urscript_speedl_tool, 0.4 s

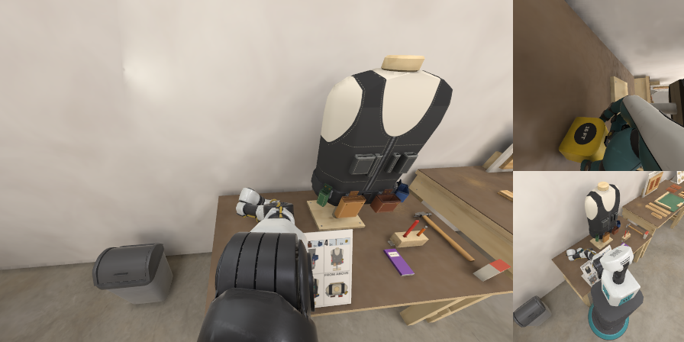R 109 754 601, 42 81 -40, 69 0 72, 38, tips 15 11 124, 15 84 125, 6 44 72, -10 40 63, -21 39 57. Base. Head -80 36. Camera 807, 0 59 81, 100 -1 0

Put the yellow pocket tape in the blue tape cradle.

speedl(in_tool([-0.004, 0.001, -0.003, 0.00, 0.00, 0.00]), a=5)
rq_move(195)
set_thumb([0.000, 0.000, 0.000])
set_index([0.002, -0.006, 0.000])
set_middle([0.000, 0.000, -0.011])
set_ring([0.000, 0.000, -0.009])
set_little([-0.001, 0.001, -0.006])
set_base([0.000, 0.000, 0.000])
set_head([0.00, 0.00])
